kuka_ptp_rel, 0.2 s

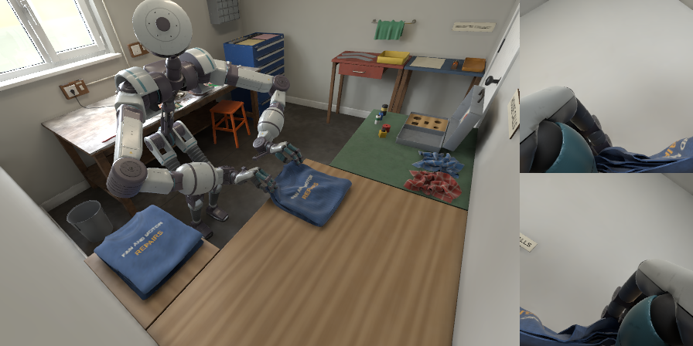R joints 102 42 -115 113 -45 -85 119, 772 -99 55, 90 4 -44, 44 2 90, 14, tips 22 41 153, 30 76 155, 6 75 154. L joints 94 48 -104 114 -50 -76 117, 769 126 53, 89 -7 -44, -44 3 -90, 11, tips 22 -41 153, 29 -73 155, 6 -72 155. Torso joints 396. Base. Camera 1259 -723 797, -51 58 -63, 79 61 -8

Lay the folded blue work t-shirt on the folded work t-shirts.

R: GRIP(5.1)
R: SET_thumb({thumb_x -0.4, thumb_y 3.2, thumb_z 0.1})
R: SET_index({index_x 0.0, index_y -3.0, index_z 0.1})
R: SET_middle({middle_x 0.0, middle_y -3.1, middle_z 0.1})
L: GRIP(0.0)
L: SET_thumb({thumb_x 0.0, thumb_y -2.5, thumb_z 0.1})
L: SET_index({index_x 0.0, index_y 3.5, index_z 0.1})
L: SET_middle({middle_x 0.0, middle_y 3.9, middle_z 0.1})
